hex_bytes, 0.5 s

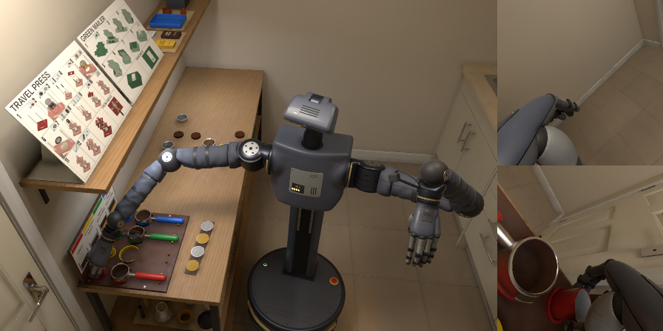R -615 1384 956, -47 88 6, -12 0 -99, 43, tips 15 17 124, 24 74 126, 6 75 126, -10 43 56, -22 42 51. L 460 955 732, 0 100 0, 28 0 96, 96, tips 15 12 123, 21 -106 124, 4 -106 125, -13 -107 122, -28 -104 102. Base. Camera 1440, -1 66 75, 100 1 0

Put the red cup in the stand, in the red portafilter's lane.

8008008008008008006F07ED6EE81B8048BD80C7FC8B781E80480280F800800800800800800800800800000800800800800800800800800800800800800800800800800800800
